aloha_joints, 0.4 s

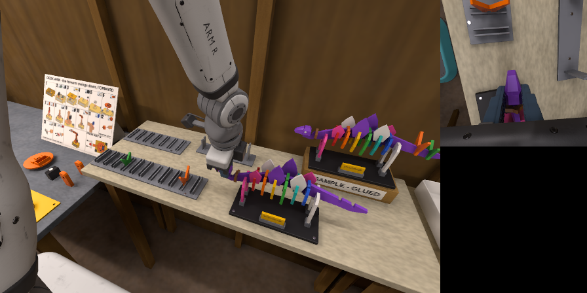R joints 10 17 134 21 14 -120, 480 -51 98, 27 4 -96, 96 0 27, 21. Torso joints 505. Base. Camera 109 -178 471, 74 29 -61, 37 -93 1
[0.167, 0.303, 2.342, 0.372, 0.249, -2.092, 0.19, 0.505, 0.000, 0.000, 0.000]

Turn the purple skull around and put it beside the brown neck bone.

[0.147, 0.375, 2.186, 0.093, 0.540, -1.800, 0.00, 0.505, 0.000, 0.000, 0.000]
